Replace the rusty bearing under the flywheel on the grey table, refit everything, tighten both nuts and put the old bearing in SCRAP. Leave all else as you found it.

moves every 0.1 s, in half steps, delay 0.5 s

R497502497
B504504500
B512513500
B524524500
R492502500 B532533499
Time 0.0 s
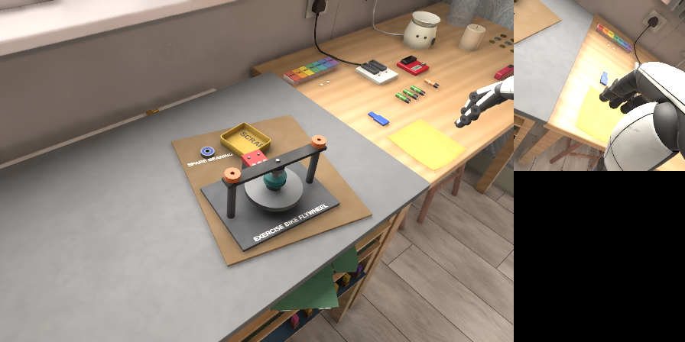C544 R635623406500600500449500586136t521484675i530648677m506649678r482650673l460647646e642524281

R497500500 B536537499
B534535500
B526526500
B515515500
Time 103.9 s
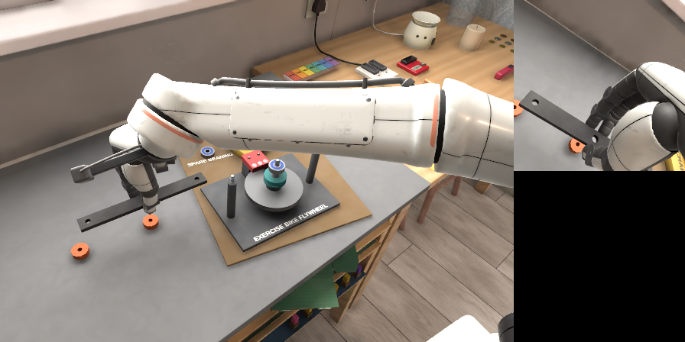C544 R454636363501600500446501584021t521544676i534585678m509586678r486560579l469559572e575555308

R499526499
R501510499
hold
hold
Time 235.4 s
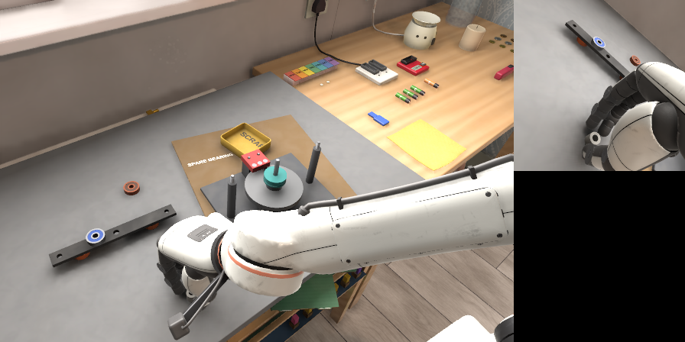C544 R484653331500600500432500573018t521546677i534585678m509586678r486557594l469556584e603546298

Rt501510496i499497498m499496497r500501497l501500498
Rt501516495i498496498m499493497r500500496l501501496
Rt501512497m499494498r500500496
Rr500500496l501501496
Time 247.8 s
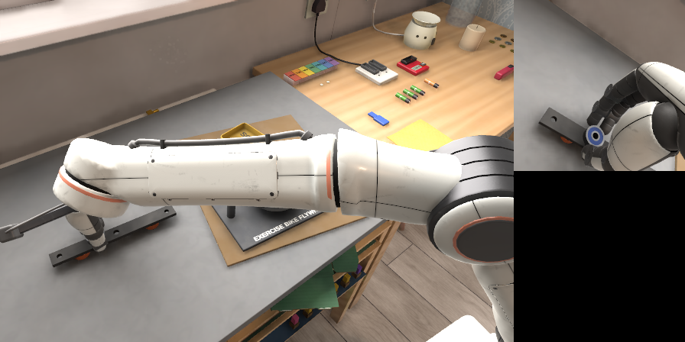C544 R437649354500600500446500584026t521543677i534591678m509590678r486557594l470556584e559565308

Ri499492498r499500496l501501496
R500500497r499500496
R500490497i499493498r500501496l500501497
R503476500r500501496l500501497
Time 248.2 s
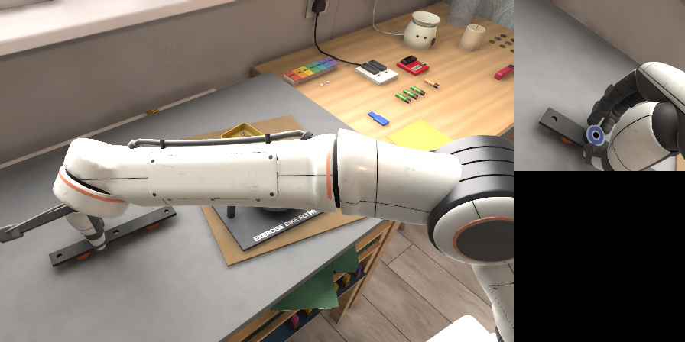C544 R437649354500600500446500584024t522546676i533591678m509591678r486557590l470556581e559565308

R517462505
R537454512501498499500r499501496l500501497
R559454521501496499500
R576456529500494500500
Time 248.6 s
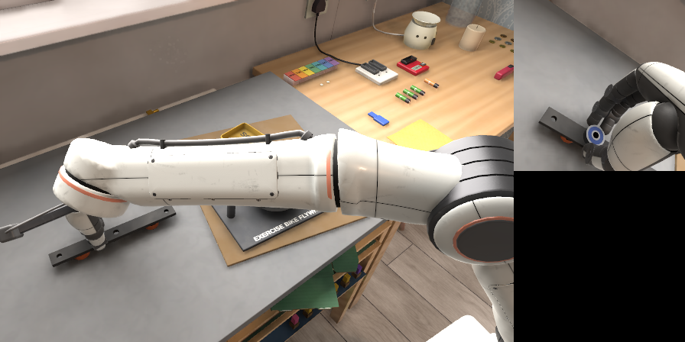C544 R437648354500600500445500584024t522545676i534591678m509590677r486557586l470557577e559565308

R585458531500494500500r500502499l500501499
R586458530
R586460530500496497500
R586460533500494497500r499502499
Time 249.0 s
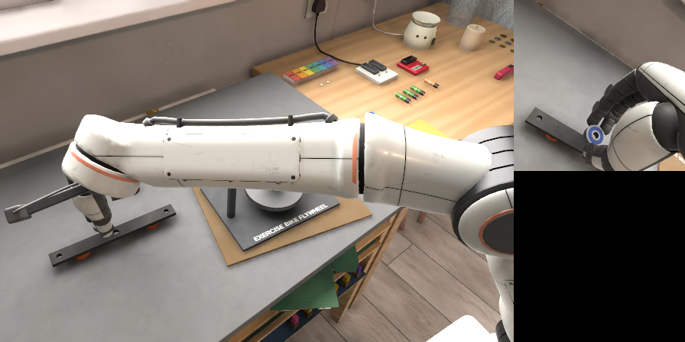C544 R445639358500600500444500583024t522545676i534591678m509590677r486558581l469558573e567559308

R586458533500494497500
R586458533500494497500
R588462531
R591468534501496499500
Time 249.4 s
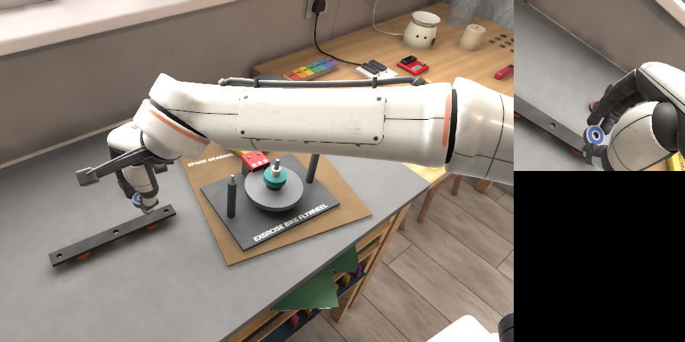C544 R464629365499600500441499581024t522545676i534591678m509590677r486560580l469559572e585551307

R592480535501494499500
R595490535500494497500
R595500535500496497500
R592504535501496499500
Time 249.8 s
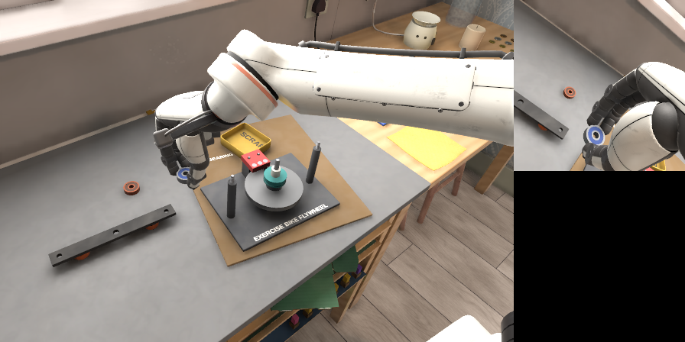C544 R483620373499600500438500578024t522545676i534591678m509590677r485561579l469559572e601546303

R584510530500496497500
R572512525500496497500
R547516516
R523518507
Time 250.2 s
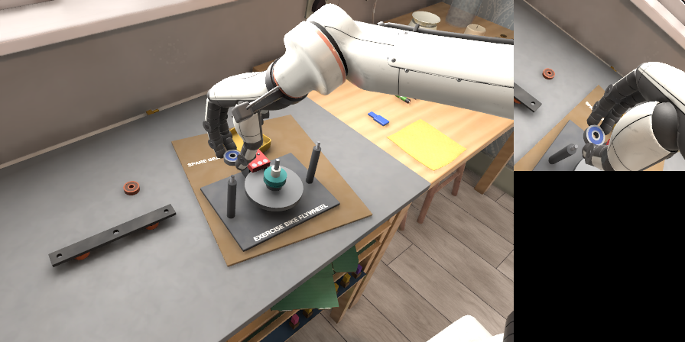C544 R504617381499600500434499575024t522545676i534591678m509590677r485561579l469559572e614545297

R506512500501500499500
hold
hold
hold
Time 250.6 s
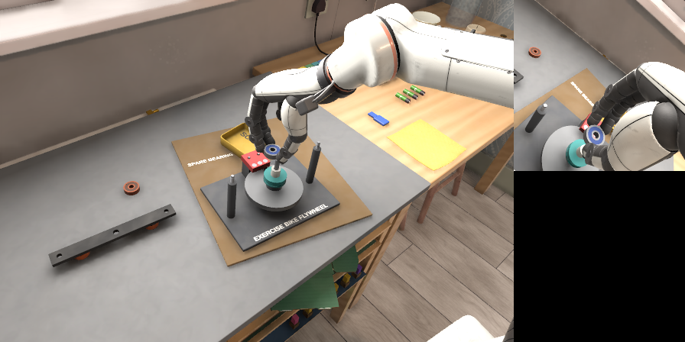C544 R519620387499600500432500573024t522545676i534591678m509590677r485561579l469559572e620546292

R498502496
hold
R497502494
hold
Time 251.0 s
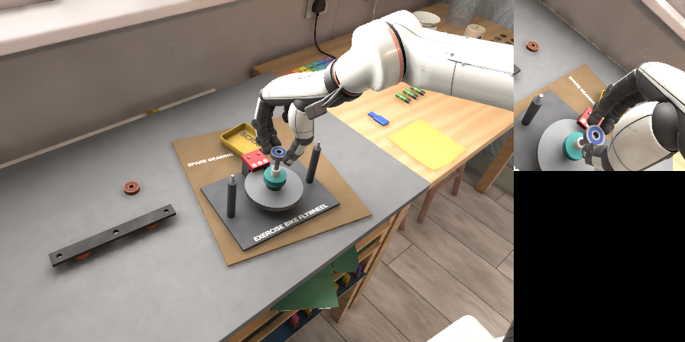C544 R520621388500600500432500573024t522545676i534591678m509590677r485561579l469559572e620546292

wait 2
R498504496
R498508496
R498512496
R498512496
